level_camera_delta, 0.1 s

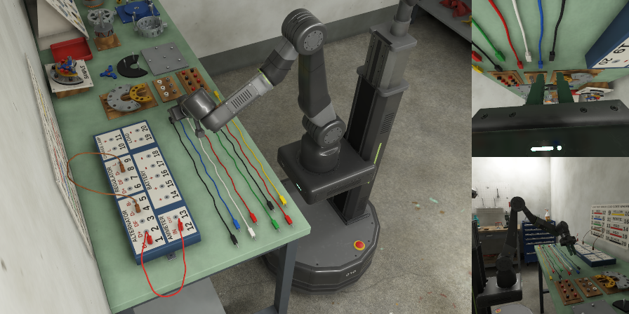R -207 1060 1170, -39 71 59, -84 -1 -54, 19. Base. Camera 1146, -1 74 67, 100 1 0

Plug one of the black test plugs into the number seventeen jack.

R499530503501500500500 B500500500
